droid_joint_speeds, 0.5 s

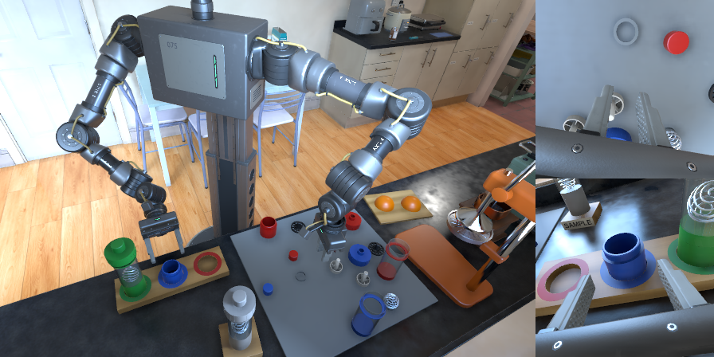R joints 48 15 -111 89 33 -31 -125, 512 85 57, 66 67 -35, 71 -70 0, 74. L joints 80 77 -108 108 -65 -10 62, 362 519 92, 0 -1 -100, -83 -55 1, 27. Torso joints 934. Base. Camera 945 514 835, -73 -22 -65, -34 94 5

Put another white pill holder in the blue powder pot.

[0.00, 0.00, 0.00, 0.00, 0.00, 0.00, 0.00, 0.33, -0.07, 0.16, 0.00, -0.16, 0.09, 0.07, -0.21, 0.75, 0.000, 0.000, 0.000, 0.000]
